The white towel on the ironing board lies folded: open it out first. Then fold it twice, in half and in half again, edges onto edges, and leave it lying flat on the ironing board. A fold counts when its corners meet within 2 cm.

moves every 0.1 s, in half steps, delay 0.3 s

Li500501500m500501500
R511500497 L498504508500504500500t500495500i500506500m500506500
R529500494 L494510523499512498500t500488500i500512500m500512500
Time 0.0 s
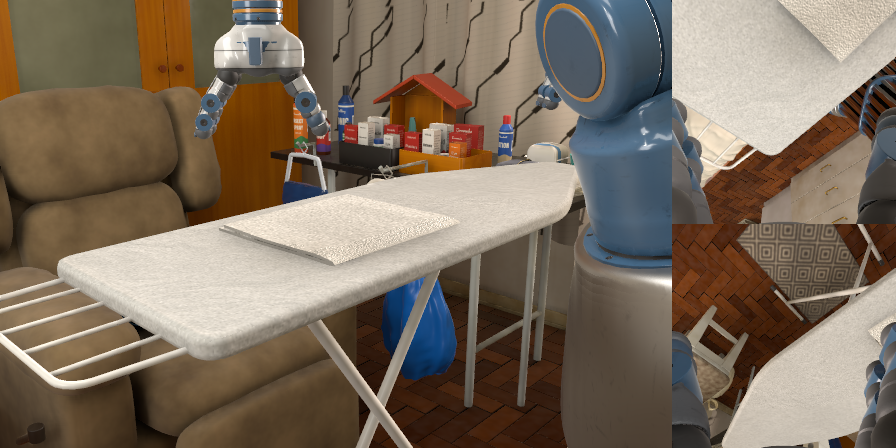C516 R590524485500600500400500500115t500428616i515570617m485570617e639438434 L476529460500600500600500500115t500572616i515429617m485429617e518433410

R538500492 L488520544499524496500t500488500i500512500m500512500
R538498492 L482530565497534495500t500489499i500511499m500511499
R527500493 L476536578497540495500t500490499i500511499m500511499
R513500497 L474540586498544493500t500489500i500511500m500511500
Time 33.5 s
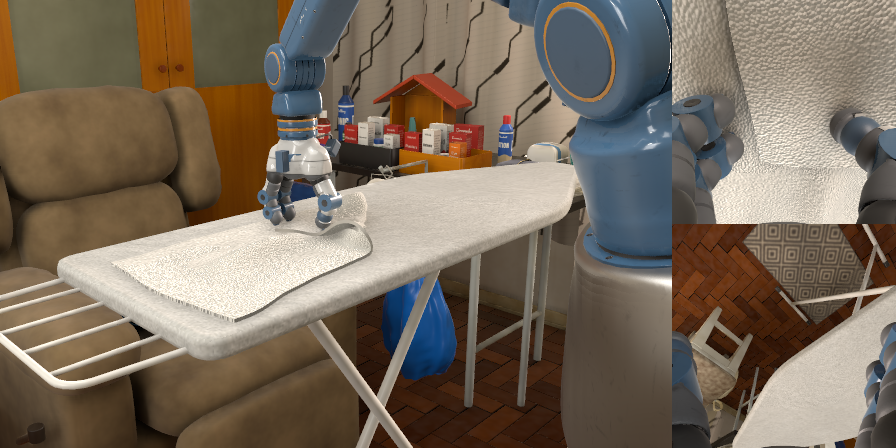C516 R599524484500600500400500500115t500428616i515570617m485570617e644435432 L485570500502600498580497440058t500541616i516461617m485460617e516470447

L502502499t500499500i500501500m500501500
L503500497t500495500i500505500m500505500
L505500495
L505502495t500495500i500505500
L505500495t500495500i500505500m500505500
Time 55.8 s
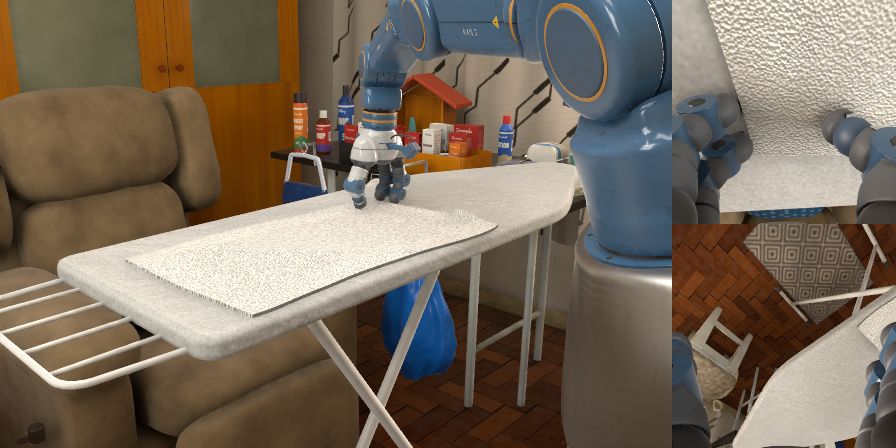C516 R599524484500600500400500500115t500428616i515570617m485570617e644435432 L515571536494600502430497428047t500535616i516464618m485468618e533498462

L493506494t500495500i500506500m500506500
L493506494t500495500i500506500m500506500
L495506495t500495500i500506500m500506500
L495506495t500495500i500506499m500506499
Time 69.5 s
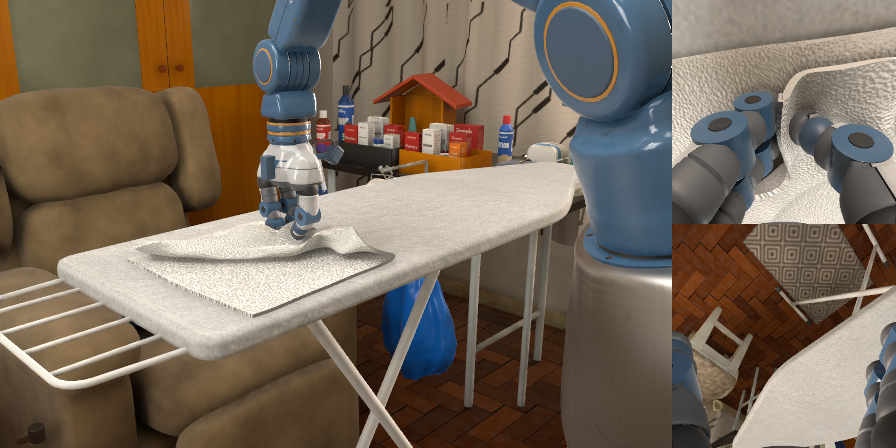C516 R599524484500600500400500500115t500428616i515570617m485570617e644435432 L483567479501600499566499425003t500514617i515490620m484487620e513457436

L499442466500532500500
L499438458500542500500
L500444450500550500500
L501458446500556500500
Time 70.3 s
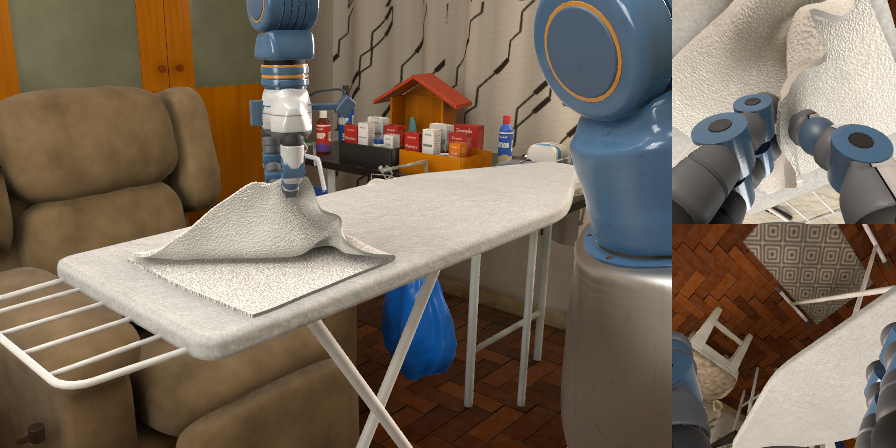C516 R599524484500600500400500500115t500428616i515570617m485570617e644435432 L483548464500600499519499402003t500514617i514490621m483488620e513441419

L499528444501558498500
L499540446500558500500
L499552452500552500500
L499560458500544500500
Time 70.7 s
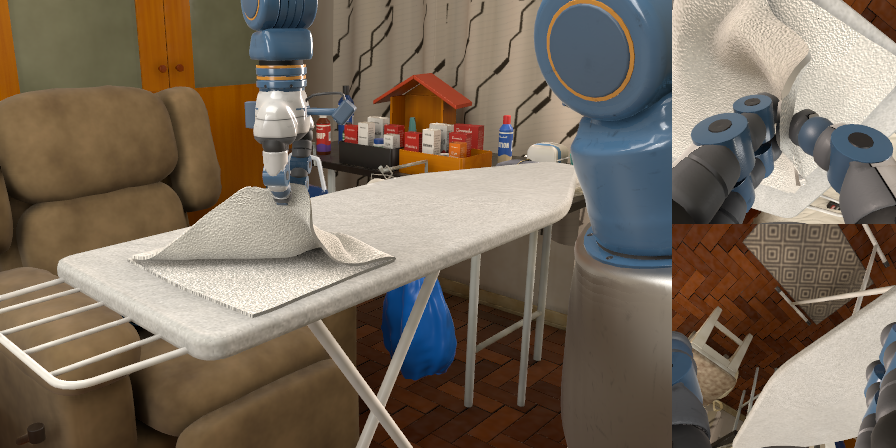C516 R599524484500600500400500500115t500428616i515570617m485570617e644435432 L483548453500600500481500402003t500514616i513489621m482488620e512437410

L499558466500534500500
L500552477500524500500
L500538485500514500500
L501526490500508500500
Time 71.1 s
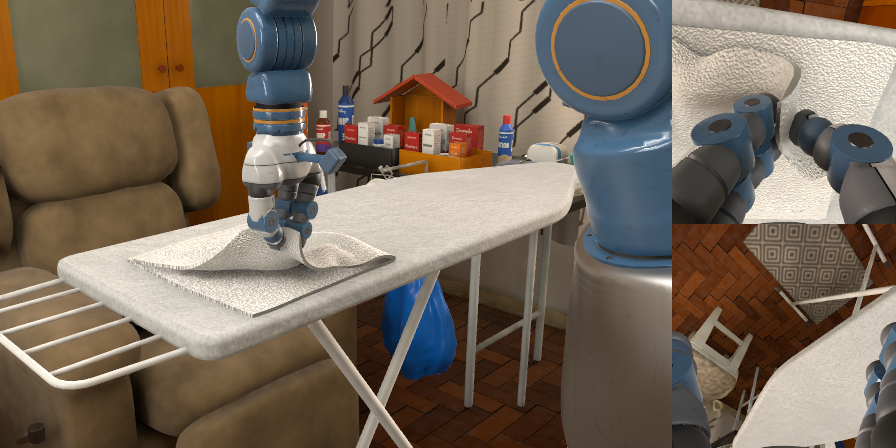C516 R599524484500600500400500500115t500428616i515570617m485570617e644435432 L483561442500600500442500419002t500513616i513489621m482488620e507440409

L501514496
hold
L500500500
hold
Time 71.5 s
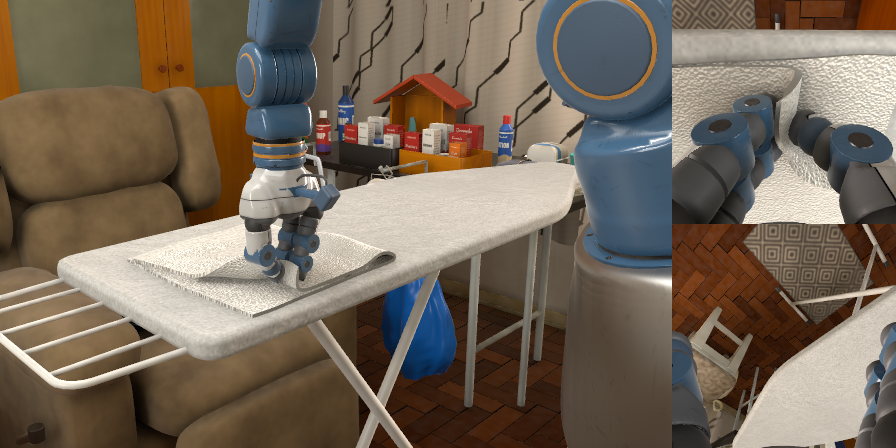C516 R599524484500600500400500500115t500428616i515570617m485570617e644435432 L483568439500600500434500425002t500513616i513489621m482488620e503445411

Lt500493496i502507497
L499500498t500501499i502499500m503498500
L497498495t500517501i502483500m503482500
L495498495t500526500i501472497m503473498
L495498495t500525499i501473497
L495498495t500518498i500480497m500483498
L495498495t500509499i500488498m500488499
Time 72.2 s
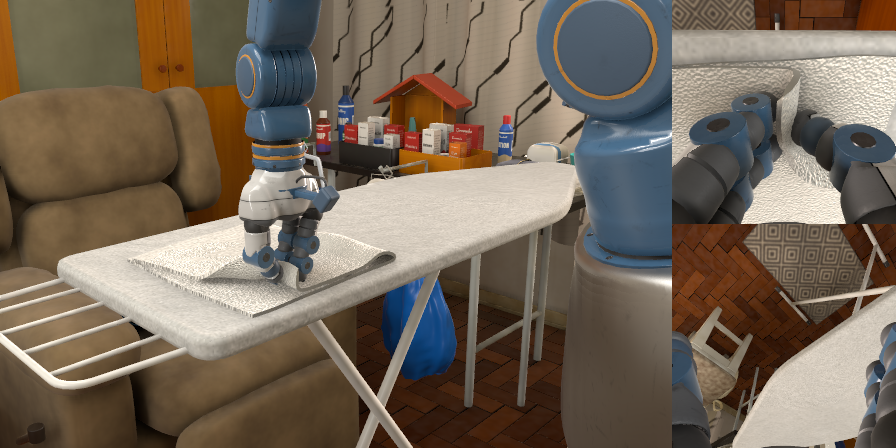C516 R599524484500600500400500500115t500428616i515570617m485570617e644435432 L483568438500600500434500425007t500516616i515487621m483486620e503445411

L495496496m500493499
L495496496i500496499
L495498495
L497498495
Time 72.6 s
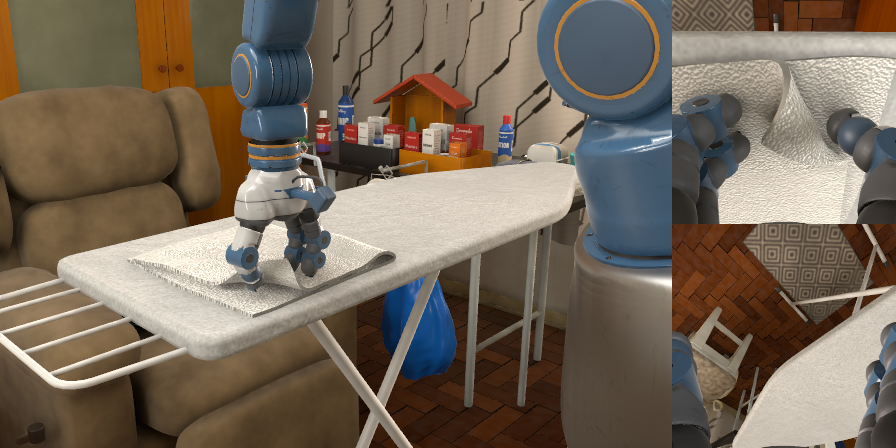C516 R599524484500600500400500500115t500428616i515570617m485570617e644435432 L481568437500600500434500425054t500540616i515463618m485464618e503445410

L497498495
L495498495
L495496495
L497494495
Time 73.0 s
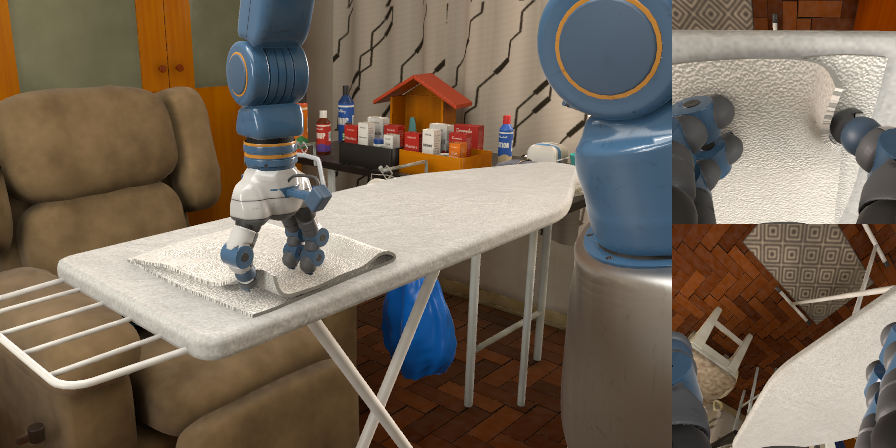C516 R599524484500600500400500500115t500428616i515570617m485570617e644435432 L480568436500600500434500425059t500542616i515460617m485460617e503444409

L499482498500496500500
L498466499500490500500
L491444510500480500500
L483430522500468500500
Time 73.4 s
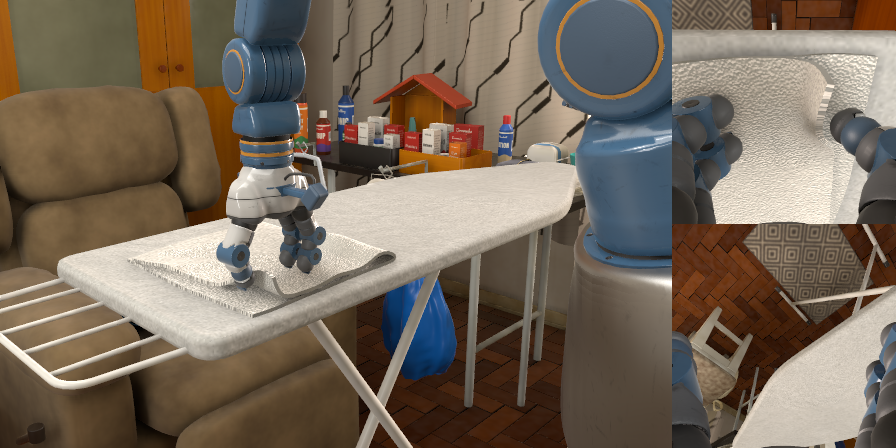C516 R599524484500600500400500500115t500428616i515570617m485570617e644435432 L480567435500600500434500425060t500542616i515459617m485459617e503444408

L468440539496446499500
L455460556494426500500
L445482570492420500500
L439494576492422500500
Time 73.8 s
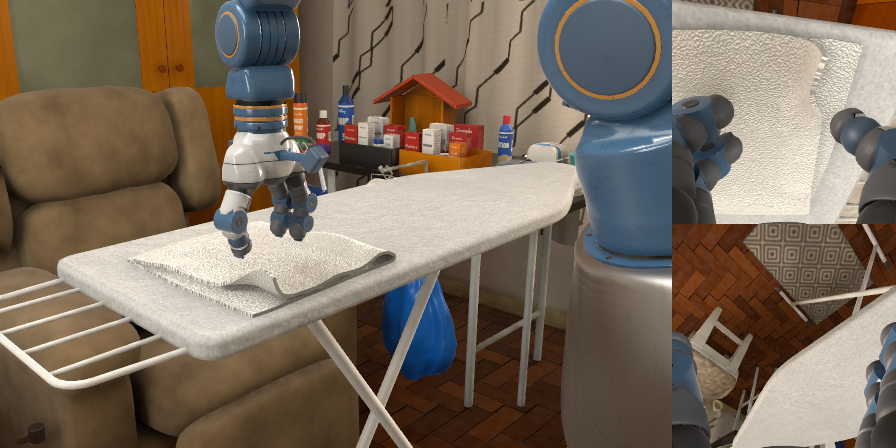C516 R599524484500600500400500500115t500428616i515570617m485570617e644435432 L478555438500600500446500416060t500542616i515459617m485459617e507438404

L439500578492424500500
L439502578494424500500
L439504576494422500500
L443506571494422500500
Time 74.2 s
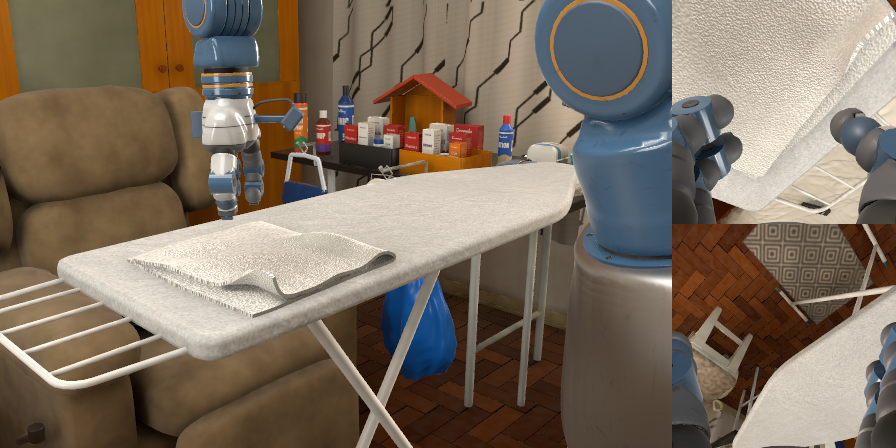C516 R599524484500600500400500500115t500428616i515570617m485570617e644435432 L466550452502600495501495400060t500542616i515459617m485459617e505444414

L452514559496438501500
L463520544498458501500
L476526526499478502500
L488528513
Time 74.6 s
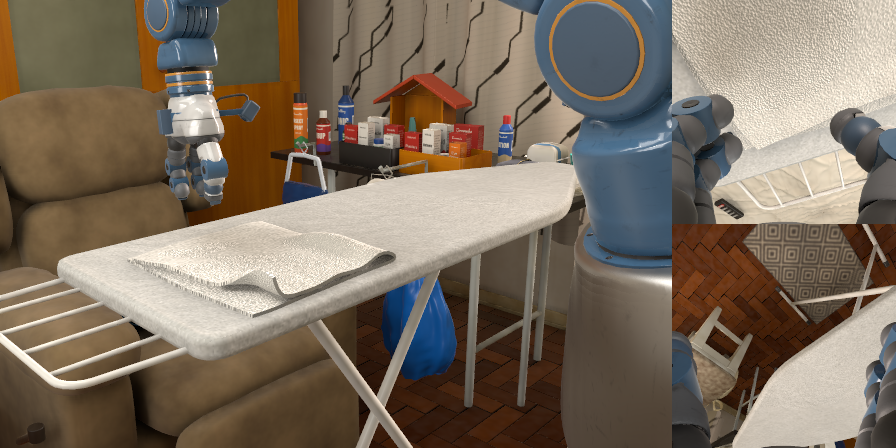C516 R599524484500600500400500500115t500428616i515570617m485570617e644435431 L453551469507599491557489419060t500542616i515459617m485459617e501461429

L497518503
hold
hold
hold
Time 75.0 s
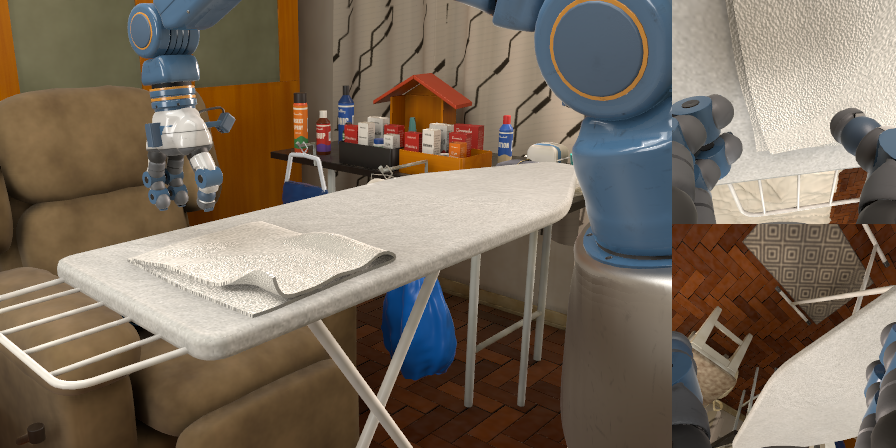C516 R599524484500600500400500500115t500428616i515570617m485570617e644435432 L447557475509599491572488432060t500542616i515459617m485459617e497474434

hold
hold
L512500487
L527504472501500502500
L544508454505500504500
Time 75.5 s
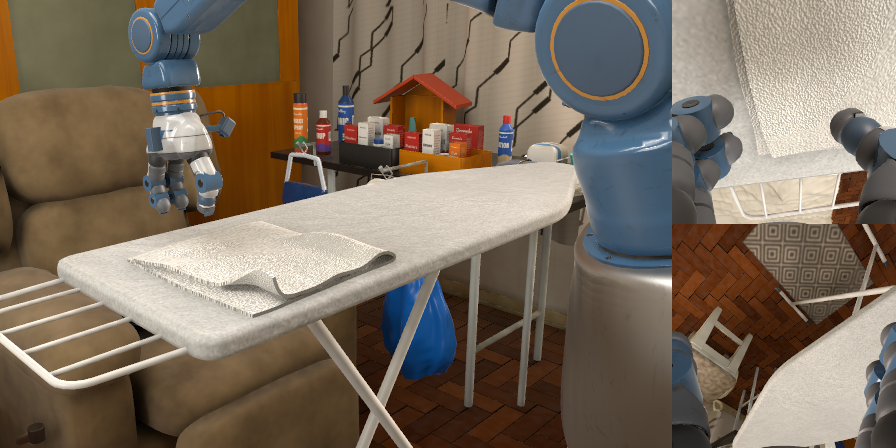C516 R599524484500600500400500500115t500428616i515570617m485570617e644435432 L447557475509599492572488432060t500542616i515459617m485459617e497474434

L560510440507502506500
L571510431507502506500
L575512426505502505500
L576514424505500505500
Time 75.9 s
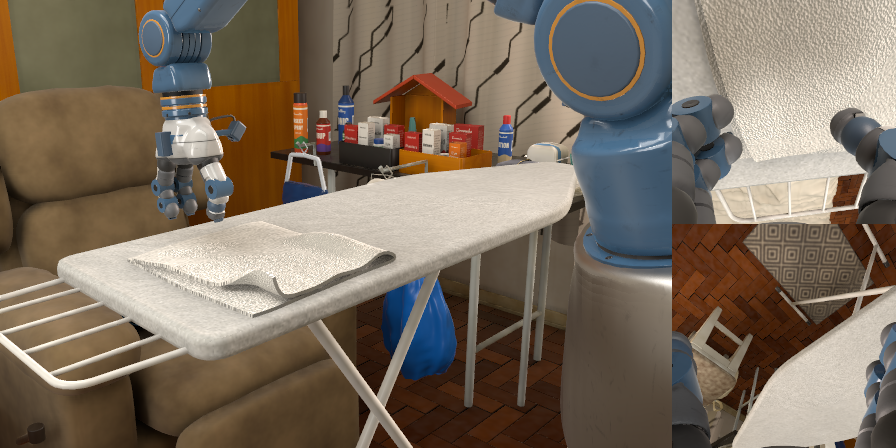C516 R599524484500600500400500500115t500428616i515570617m485570617e644435432 L453559470507600493572490431060t500542616i515459617m485459617e500465431

L572514427505500505500
L562512436505502504500
L544514446503502503500
L520516460501500502500
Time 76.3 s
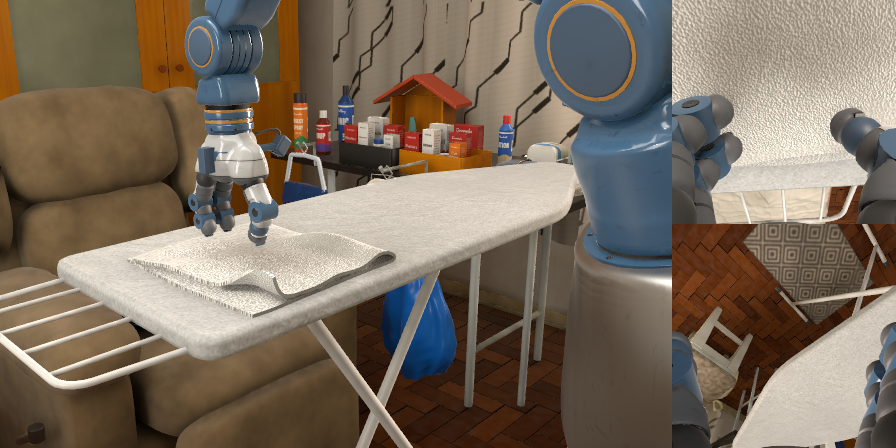C516 R599524484500600500400500500115t500428616i515570617m485570617e644435432 L469561454501600498572498430060t500542616i515459617m485459617e506449422

L497518472
L486520477
L481520478
L481516480
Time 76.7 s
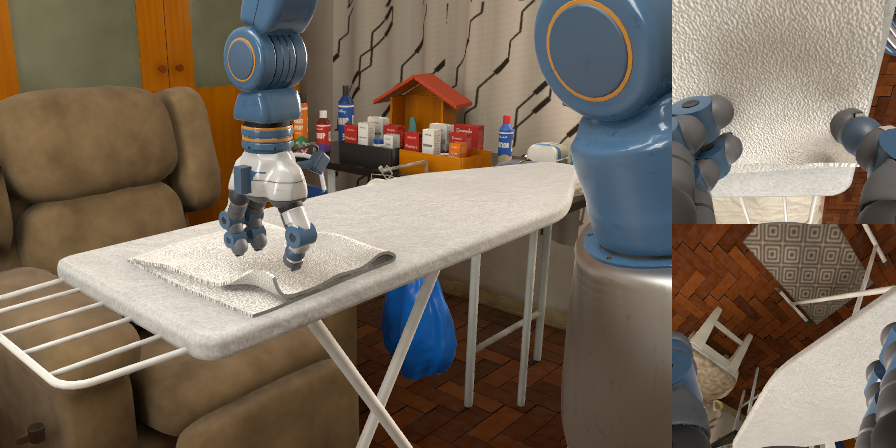C516 R599524484500600500400500500115t500428616i515570617m485570617e644435432 L479564443498600502571502430060t500542616i515459617m485459617e509443417

L482512482
L484508483
L486504484
L485502486
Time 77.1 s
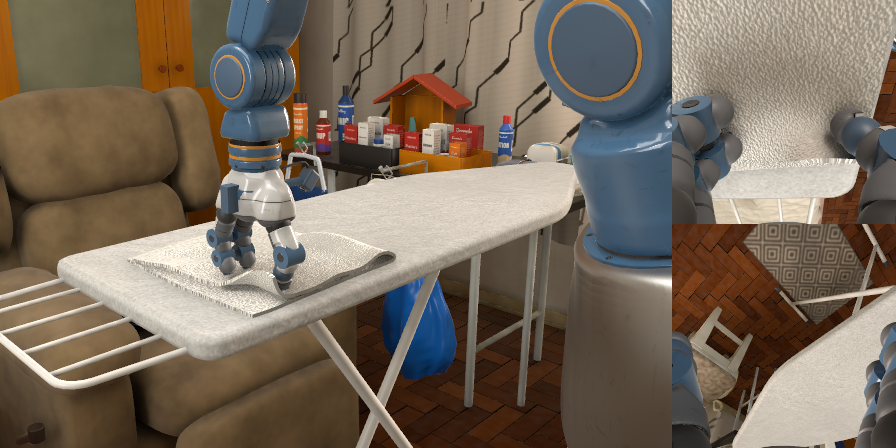C516 R599524484500600500400500500115t500428616i515570617m485570617e644435432 L475569438498600501571502430060t500542616i515459617m485459617e505446416

L485502486
hold
Lt500501500m498500500
hold
